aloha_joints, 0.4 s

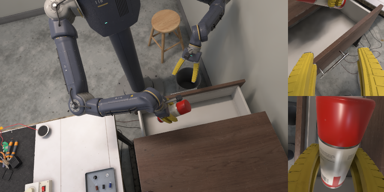R joints 61 18 -63 93 -147 102 -40, 630 28 205, 14 36 -92, 95 -30 2, 63. L joints 27 56 -40 133 -142 69 -12, 486 188 211, 44 -57 -70, -79 -61 0, 88. Camera 863 -124 1118, -39 7 -92, 44 89 -12
[0.473, 0.983, -0.698, 2.322, -2.471, 1.198, -0.203, 0.80, 1.072, 0.307, -1.092, 1.615, -2.570, 1.775, -0.700, 0.57]

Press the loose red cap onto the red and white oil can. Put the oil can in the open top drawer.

[0.268, 0.982, -0.719, 2.212, -2.459, 0.936, -0.300, 0.80, 1.188, 0.234, -1.389, 1.456, -2.524, 1.822, -0.681, 0.48]
